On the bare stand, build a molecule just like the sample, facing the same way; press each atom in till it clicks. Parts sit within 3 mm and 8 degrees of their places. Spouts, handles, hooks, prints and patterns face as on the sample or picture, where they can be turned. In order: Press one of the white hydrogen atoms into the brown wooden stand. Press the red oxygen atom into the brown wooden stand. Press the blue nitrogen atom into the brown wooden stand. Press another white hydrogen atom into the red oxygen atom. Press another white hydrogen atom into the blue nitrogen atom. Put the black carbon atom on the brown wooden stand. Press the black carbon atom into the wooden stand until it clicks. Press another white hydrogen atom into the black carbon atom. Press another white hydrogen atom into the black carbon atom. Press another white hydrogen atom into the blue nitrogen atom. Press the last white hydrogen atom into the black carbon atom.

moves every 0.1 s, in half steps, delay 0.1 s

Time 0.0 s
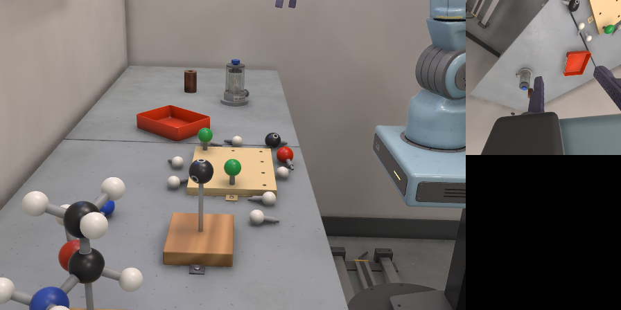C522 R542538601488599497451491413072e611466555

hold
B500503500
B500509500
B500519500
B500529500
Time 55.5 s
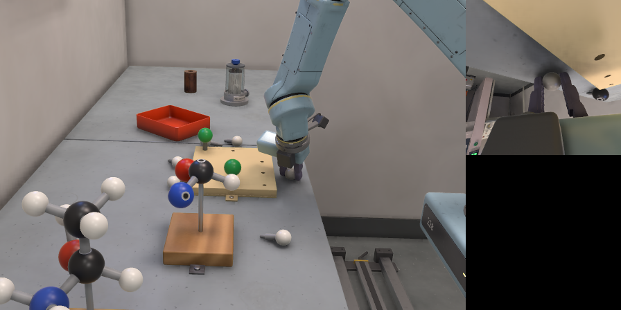C522 R541617512518592536417495555024e557496472

R484470489491520508500
R474472482489526509500
R465474475487530509500
R462476472487534511500
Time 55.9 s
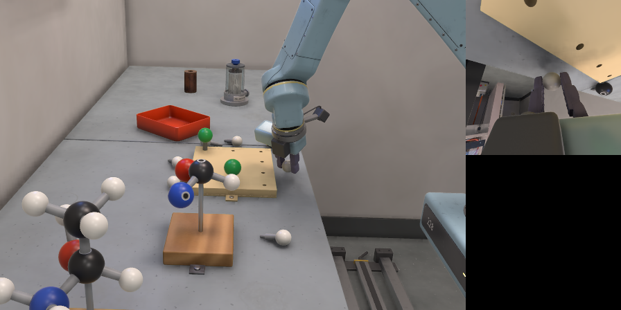C522 R537611509517595526427494568024e563492477

R458478471487534511500
R458478471487534511500
R459476469487536511500
R461476470487536511500
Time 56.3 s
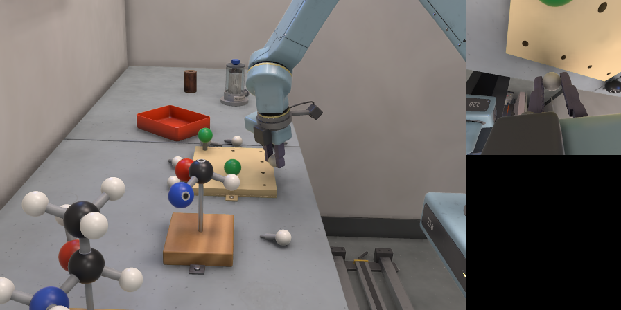C522 R528606503515598513447497585024e565490479

R461476470486534513500
R461476470486534513500
R463474470487534511500
R461474470487534511500
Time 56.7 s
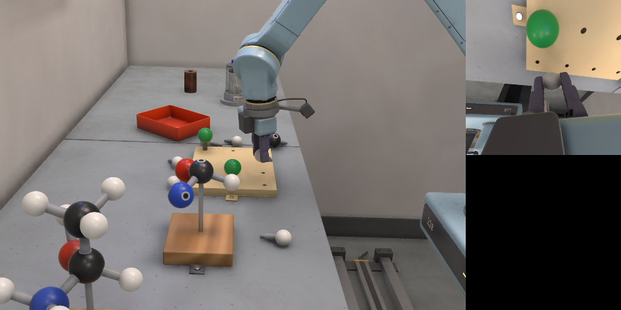C522 R519601497507600500471502596024e567489480

R463474470488534511500
R463474470487536511500
R463472469486534513500
R463474470486534513500
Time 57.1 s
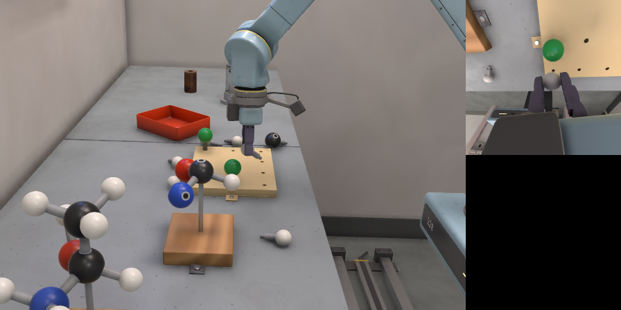C522 R511595490498599490496510599024e568488480

R463472470487534511500
R463474470487534511500
R463474470488534511500
R463476470488534511500
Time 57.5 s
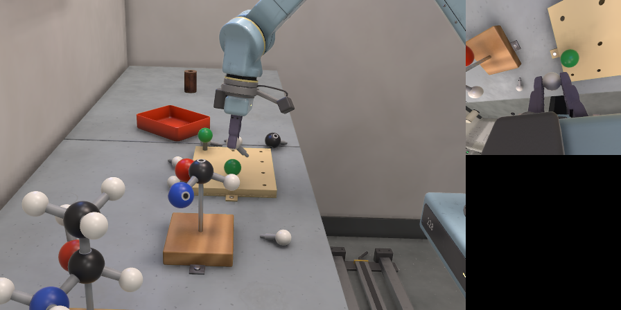C522 R503589484485597482521521596024e570486478

R462476472486534513500
R462476472486534513500
R460476472487534511500
R461476470487534511500
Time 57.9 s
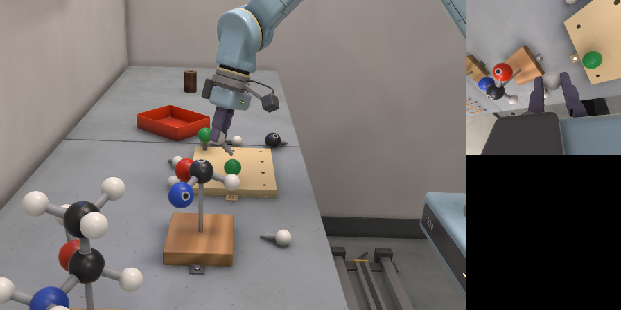C522 R494584478472593479542532585024e570485475

R462476472486534513500
R462478472488534513500
R460480472488534511500
R460480472487534511500
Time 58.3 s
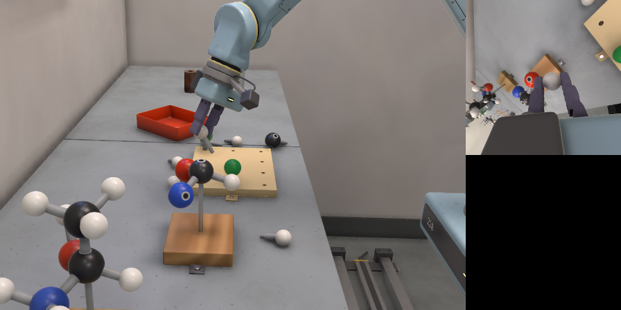C522 R486579472458588479558544568024e570484472

R464480473487532511500
R467484476489528509500
R477490479491522508500
R486498483494516505500
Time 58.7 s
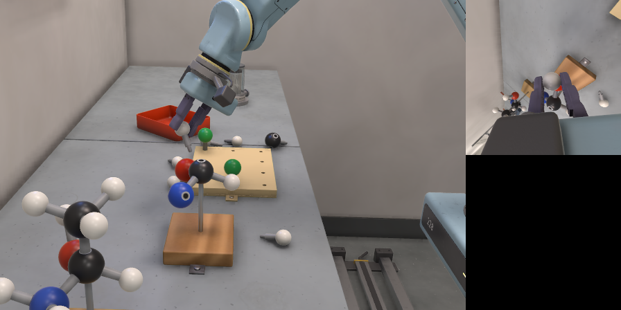C522 R478575467447583482568554550024e569484468

R493502490
R497502495
hold
hold
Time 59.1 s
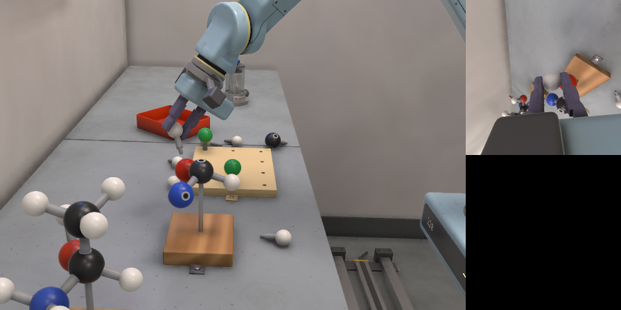C522 R477575465445582483570556545024e569484467

R502504499502500501500
R502508499504498501500
R503510497
R504510495
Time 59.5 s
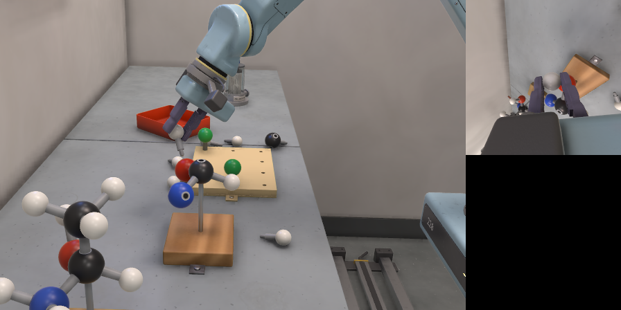C522 R477577464445582484569555547024e569484467

R504510493
R504510493
R504510493
R504512493
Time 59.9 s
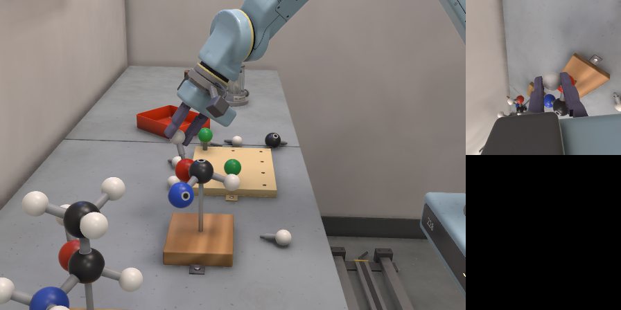C522 R478579463445582484569556547024e568485467

R504512495
R504510495
R504512493
R507514490
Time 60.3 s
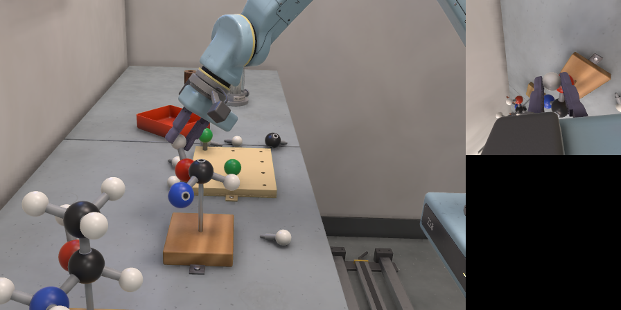C522 R478580462444582484569556547024e568485468

R507516490
hold
R504512493
R502504499
R500500500
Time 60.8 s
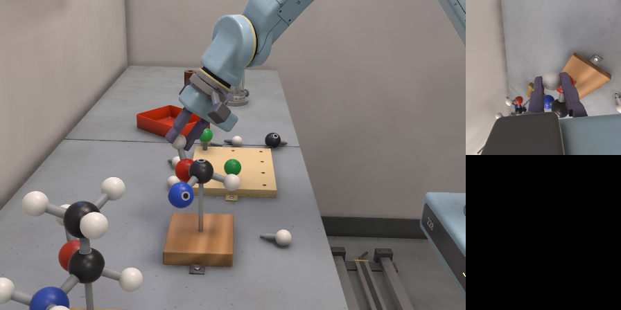C522 R478580462444582485569556547024e568485467

R499498502
hold
hold
R499498502500500500512
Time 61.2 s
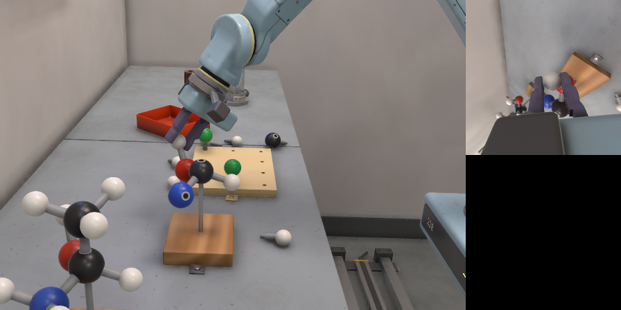C522 R478580462445582484569556546024e568485467

hold
R500498500
hold
R500498500
